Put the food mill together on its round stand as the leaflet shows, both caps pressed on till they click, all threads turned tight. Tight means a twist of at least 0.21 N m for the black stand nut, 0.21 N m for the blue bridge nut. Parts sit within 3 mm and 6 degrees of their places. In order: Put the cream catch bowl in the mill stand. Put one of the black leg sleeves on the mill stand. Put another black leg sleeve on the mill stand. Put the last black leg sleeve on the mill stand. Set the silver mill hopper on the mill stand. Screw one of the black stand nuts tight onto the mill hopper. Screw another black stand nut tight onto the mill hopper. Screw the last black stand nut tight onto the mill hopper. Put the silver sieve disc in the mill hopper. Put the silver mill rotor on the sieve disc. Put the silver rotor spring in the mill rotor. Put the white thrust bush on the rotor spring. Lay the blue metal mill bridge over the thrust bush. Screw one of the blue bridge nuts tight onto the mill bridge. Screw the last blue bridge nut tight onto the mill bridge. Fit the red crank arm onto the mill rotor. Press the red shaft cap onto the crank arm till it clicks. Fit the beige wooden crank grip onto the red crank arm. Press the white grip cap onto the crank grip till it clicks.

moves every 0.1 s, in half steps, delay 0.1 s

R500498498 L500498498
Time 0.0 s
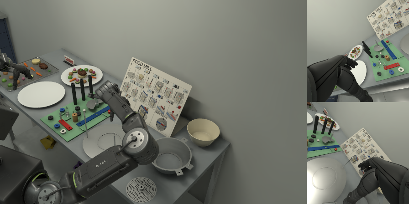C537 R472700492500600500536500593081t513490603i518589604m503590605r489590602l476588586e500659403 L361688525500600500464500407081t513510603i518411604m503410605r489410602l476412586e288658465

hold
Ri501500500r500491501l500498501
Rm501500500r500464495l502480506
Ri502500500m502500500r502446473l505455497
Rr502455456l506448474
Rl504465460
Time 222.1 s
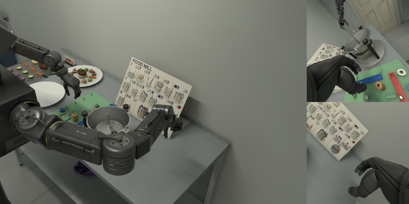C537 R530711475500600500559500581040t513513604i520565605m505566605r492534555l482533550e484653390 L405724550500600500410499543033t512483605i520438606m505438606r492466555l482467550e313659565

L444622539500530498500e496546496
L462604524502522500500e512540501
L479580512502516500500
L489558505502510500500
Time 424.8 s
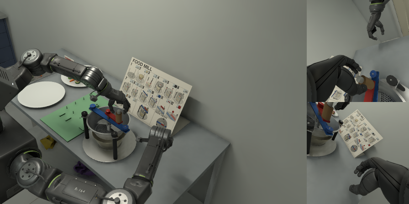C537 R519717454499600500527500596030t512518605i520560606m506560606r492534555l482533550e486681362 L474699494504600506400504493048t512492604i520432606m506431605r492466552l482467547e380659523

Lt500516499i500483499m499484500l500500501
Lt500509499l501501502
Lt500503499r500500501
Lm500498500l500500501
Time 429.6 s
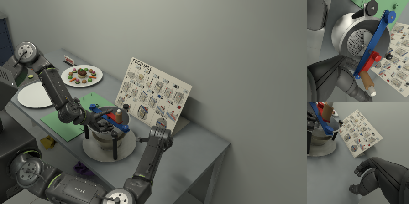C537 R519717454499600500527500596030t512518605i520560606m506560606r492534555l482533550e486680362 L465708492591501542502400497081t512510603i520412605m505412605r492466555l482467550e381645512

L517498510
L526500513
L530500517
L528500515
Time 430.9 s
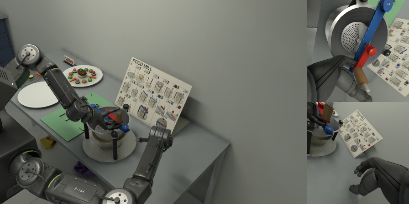C537 R519717454499600500527500596030t512518605i520560606m506560606r492534555l482533550e486680363 L472708495591501542502400498077t512505604i520416605m505414605r492466555l482467550e383647512

Lt500498501i500505500m500505500
Li500504500m500505500
Li500504500m500505500
Lt501500500i500499500m500505500
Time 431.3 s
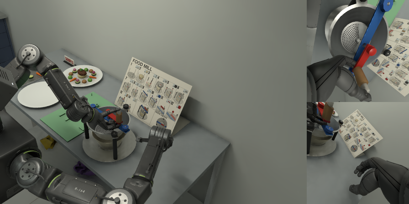C537 R519717454499600500527500596030t512518605i520560606m506560606r492534555l482533550e486680362 L472708495591500542502400498072t512505604i520421605m505419605r492466555l482467550e383648512

Li500499500m500505500
L496498500t500499500i500501500m500501500
Lt500482502i499509501m500507500r500500499l500500499
Lt501458498i499520500m500517498r500500498l500500498
Lt504439486i498531497m500529493r500500497l501500498
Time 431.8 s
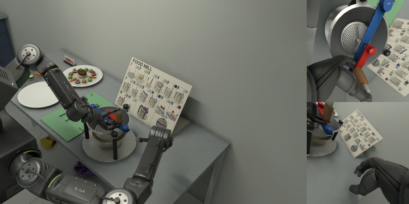C537 R519717454499600500527500596030t512518605i520560606m506560606r492534555l482533550e486680362 L472708495591500542502400498069t512503605i520422606m505422605r492466555l482467550e383648512

Lt505436481i498534495m499532491l501500498
Lt506437480i498534494m499532491r500500498l501500498
Lr500500498l500500498
Lr500500498l500500498
Lt506438479r500500498l500500498
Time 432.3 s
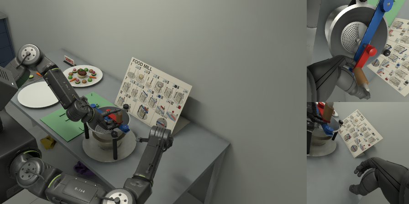C537 R519717454499600500527500596030t512518605i520560606m506560606r492534555l482533550e486680362 L472708495591500542502400498065t512500605i520423606m505423605r492467551l482467546e383648512

Li497534494r500500498
Lt507438479r500500498l500499498
Lr500499498
hold
Ll500499499
Lr499499499
hold
Ll500499499
Lr500499499
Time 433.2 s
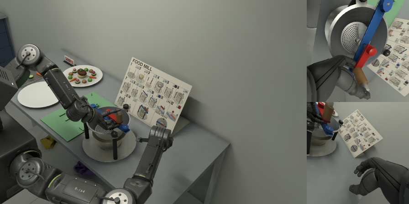C537 R519717454499600500527500596030t512518605i520560606m506560606r492534555l482533550e486680362 L472708495591500542502400497065t512500605i519423606m505423605r492464547l482465542e383647512

hold
Lr500499499
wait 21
Lt507438480
hold
hold
hold
hold
hold
hold
hold
hold
hold
Lm499532491
hold
Lt507439480
hold
Li499534494
Lt506438480
hold
hold
hold
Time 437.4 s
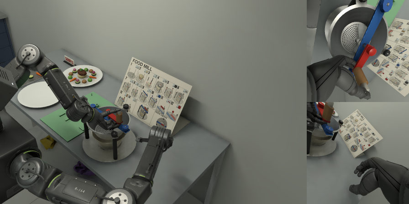C537 R519717454499600500527500596030t512518605i520560606m506560606r492534555l482533550e486680362 L472708495591500542502400497065t512500605i520424606m504423605r492464547l482465542e383647512

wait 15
Lt506439480m501532491
hold
Lm500532491
Li497534494
hold
hold
hold
hold
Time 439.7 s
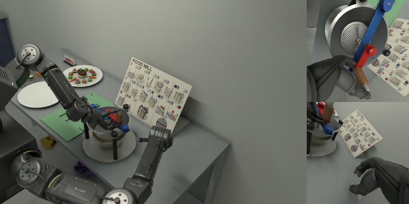C537 R519717454499600500527500596030t512518605i520560606m506560606r492534555l482533550e486680362 L472708495591500542502400498065t513500605i520424606m506423605r492464547l482465542e383648512

hold
hold
hold
hold
hold
hold
hold
hold
hold
hold
hold
hold
hold
hold
hold
hold
Lt506439480
hold
hold
hold
hold
hold
hold
hold
hold
hold
hold
hold
hold
hold
Lt507439480
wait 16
Lt506439480
hold
hold
hold
hold
hold
hold
hold
hold
hold
hold
hold
L498500500500496498500t505439481
L500500502500494498500
L502500504500490500500
L502498504500490500500
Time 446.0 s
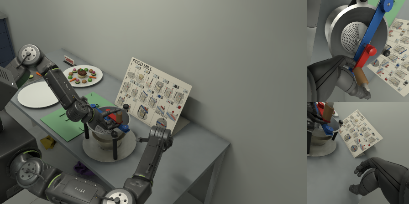C537 R519717454499600500527500596030t512518605i520560606m506560606r492534555l482533550e486680362 L473708495590500544501400497065t512500605i520424606m506423605r492464547l482465542e384648512

hold
hold
hold
Li498534494
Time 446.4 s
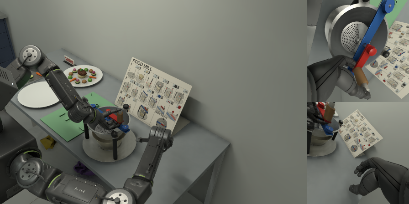C537 R519717454499600500527500596030t512518605i520560606m506560606r492534555l482533550e486680362 L473708496588500547502400498065t512500605i520424606m505423605r492464547l482465542e385648511

hold
hold
Lt506440481
Lt505444485i498531495m498529493
Lt502473499i499514500m499514499
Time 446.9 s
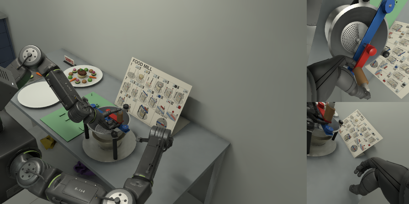C537 R519717454499600500527500596030t512518605i520560606m506560606r492534555l482533550e486680362 L473708496588500547501400498065t512500605i521424606m506423605r492464547l482465542e385648511

Lt500501500i500499500m501500500
Lm501499500
Lt500501500i500498500m500498500
Lt499500500i500498500m500498500
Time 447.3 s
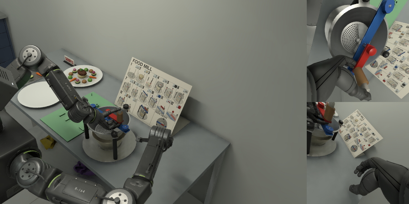C537 R519717454499600500527500596030t512518605i520560606m506560606r492534555l482533550e486680362 L473708496588500547501400498070t513504605i521422606m506422605r492464547l482465542e385648511

Lt500502500i500497500m500497500
Lt500505499i500493500m500492500r500501503l500501503
Lt500506499m500493500
Lt500503499r500502506l501502505
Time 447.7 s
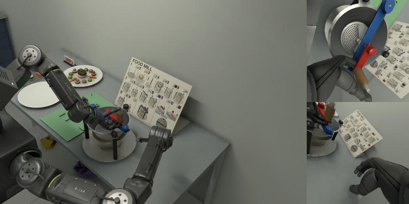C537 R519717454499600500527500596030t512518605i520560606m506560606r492534555l482533550e486680362 L473708496588500547501400498081t512508604i521414605m506416606r492465549l482466544e385648511

Lt501500500i499500500r500501503l500501502
L490500497t500498501i499500500m499497499l501502503
L481500492r500500502
L464500482m499496499r500501502l501501502
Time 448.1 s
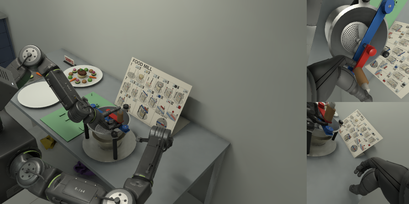C537 R519717454499600500527500596030t512518605i520560606m506560606r492534555l482533550e486680362 L472708496588500547501400497081t512508604i520414605m505416606r492466552l482468548e385648511

L446498472r500500502
L442488468m500499500r500500502
L449474474t500501500m500501500l500499501
L449450476
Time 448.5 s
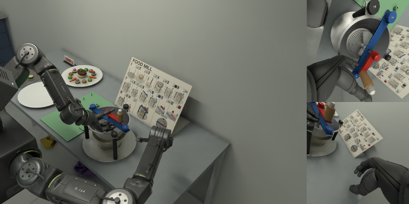C537 R519717454499600500527500596030t512518605i520560606m506560606r492534555l482533550e486680362 L464707491588500547501400498081t512507604i520414605m505412605r492466555l482468549e382645511

L445428472
L431416463e440438483
L421414459
L419426457
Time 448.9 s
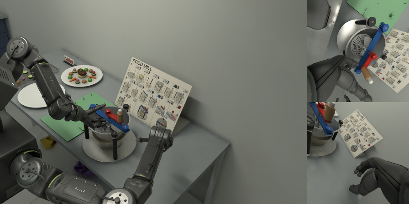C537 R519717454499600500527500596030t512518605i520560606m506560606r492534555l482533550e486681362 L455695486588500547501400498081t512508604i520414605m505413605r492466555l482467550e373636509

L425442462
L440464471
L459484478
L475494489
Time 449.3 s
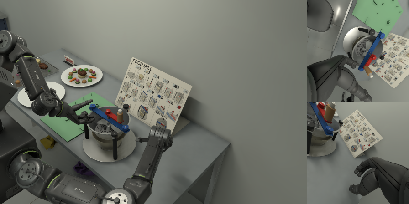C537 R519717454499600500527500596030t512518605i520560606m506560606r492534555l482533550e486681363 L445688481588500547501400498081t512508604i520414605m505413605r492466555l482467550e366630507

hold
hold
hold
L496500498
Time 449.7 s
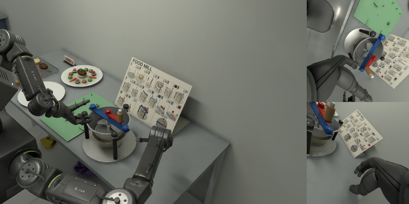C537 R519717454499600500527500596030t512518605i520560606m506560606r492534555l482533550e486681363 L443688480588500547501400498081t512508604i520414605m505413605r492466555l482467550e366630507

hold
hold
hold
hold
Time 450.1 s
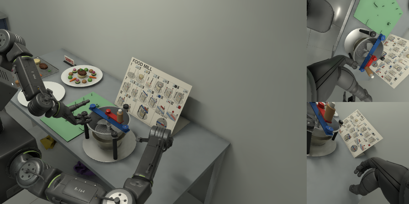C537 R519717454499600500527500596030t512518605i520560606m506560606r492534555l482533550e486681363 L443688480588500547501400498081t512508604i520414605m505413605r492466555l482467550e366630507

hold
hold
hold
hold
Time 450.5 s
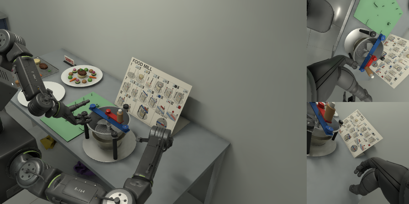C537 R519717454499600500527500596030t512518605i520560606m506560606r492534555l482533550e486681363 L443688480588500547501400498081t512508604i520414605m505413605r492466555l482467550e366630507

done
